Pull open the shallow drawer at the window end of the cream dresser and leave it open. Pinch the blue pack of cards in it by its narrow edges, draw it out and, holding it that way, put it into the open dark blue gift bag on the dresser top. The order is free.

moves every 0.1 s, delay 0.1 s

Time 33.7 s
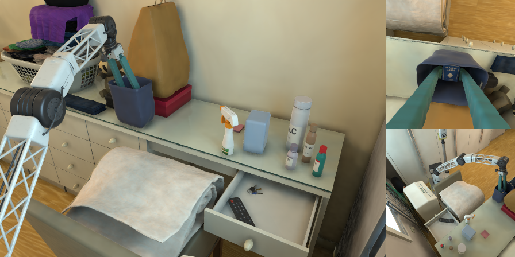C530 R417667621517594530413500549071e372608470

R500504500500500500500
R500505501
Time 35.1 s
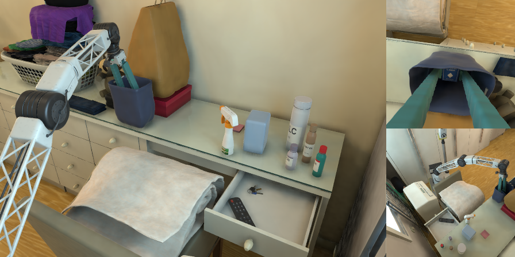C530 R418674621515595528413500549071e373611472

hold
hold
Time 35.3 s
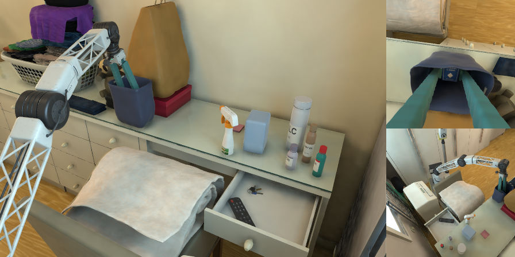C530 R417674621515595528413500549071e373611472

hold
hold
R500500500500500500513
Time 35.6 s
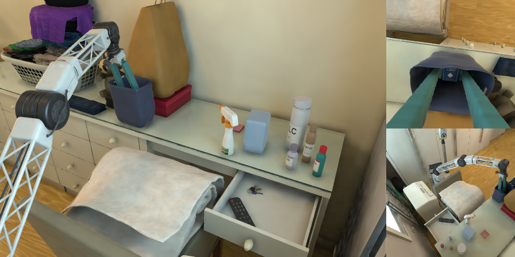C530 R417674621515595528413500549071e373611472

hold
hold
hold
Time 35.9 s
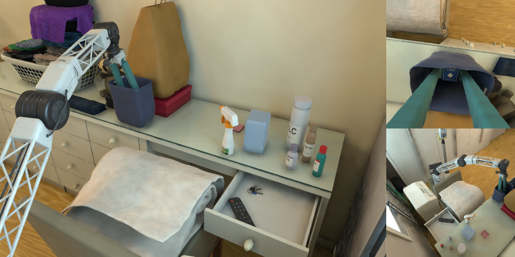C530 R417674621515595528413500549073e373611472

hold
hold
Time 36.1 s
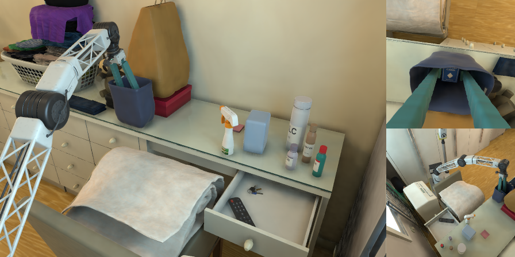C530 R417674621515595528413500549084e373611472

hold
hold
R500492499
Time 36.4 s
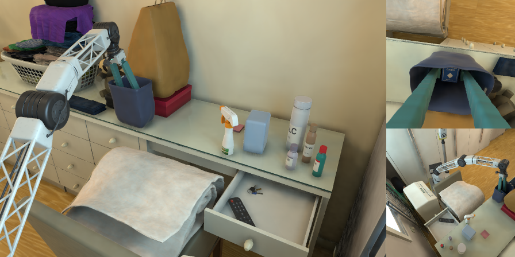C530 R417674621515595528413500549084e373611472

R500484498501500499500
R499473496503500498500
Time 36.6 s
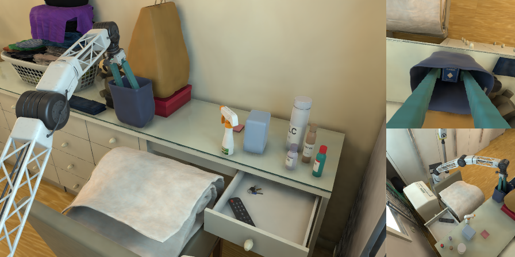C530 R417672621516595528413500549084e373611472

R498463496504500498500
R499455497506500497500
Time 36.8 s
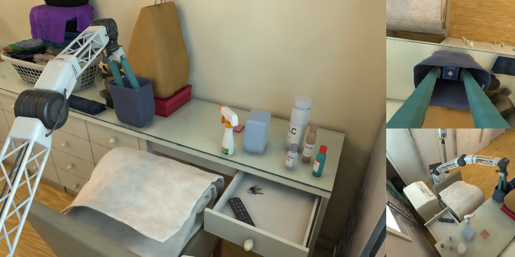C530 R417665620517594530413500549084e371608470

R500452498507500496500
R500445497508500496500
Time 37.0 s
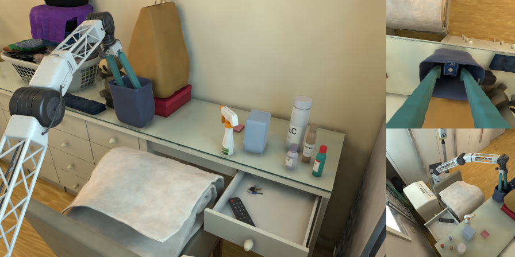C530 R417656620519592534413500549084e369602465

R500448499507500496500
R500452500507500496500
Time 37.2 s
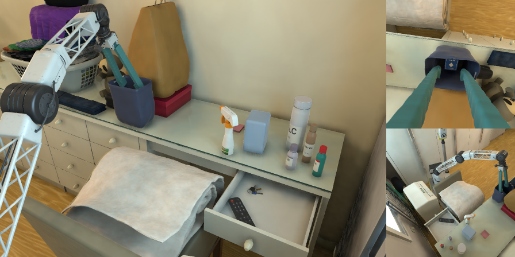C530 R417644620522589539413500549084e368599462

R499456500507500496500
R500468500505500497500
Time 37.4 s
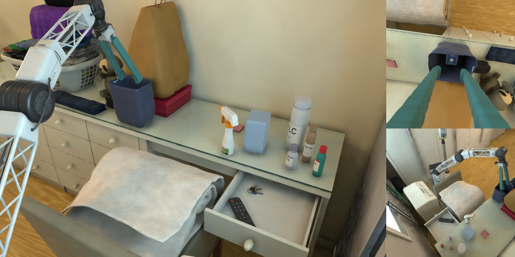C530 R417634620524587544413500549084e366595458

R499479500504500498500
R500491500
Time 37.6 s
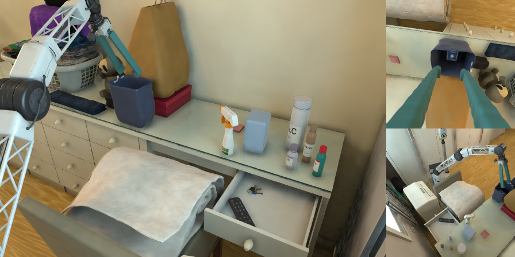C530 R417628620526585546413500549084e366593457

R500495499
hold
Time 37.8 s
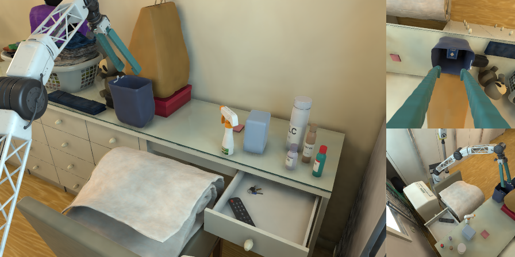C530 R417626620526584547413500549084e365592456

hold
hold
